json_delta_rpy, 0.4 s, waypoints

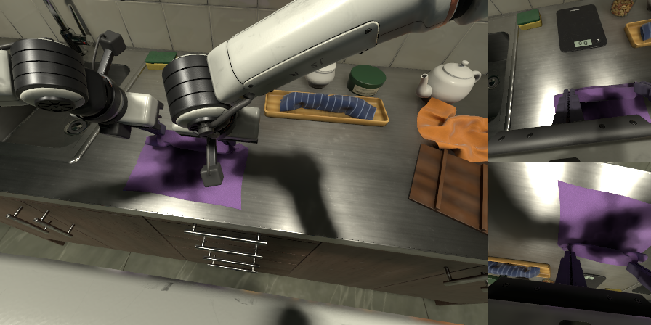R 455 85 972, 51 0 -86, -1 100 0, 3. L 464 253 972, 51 0 -86, 0 -100 0, 3. Base. Head 8 55. Camera 141 10 1341, 57 8 -82, 14 -99 0

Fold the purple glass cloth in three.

{"right": {"position": {"x": -17.7, "y": -1.5, "z": -21.3}, "rotation": {"roll": -0.3, "pitch": -4.8, "yaw": -0.1}, "grip": 0.04}, "left": {"position": {"x": -17.7, "y": 2.3, "z": -21.9}, "rotation": {"roll": 0.4, "pitch": -4.9, "yaw": 0.3}, "grip": 0.04}, "head": {"pan": -0.2, "tilt": 0.0}}
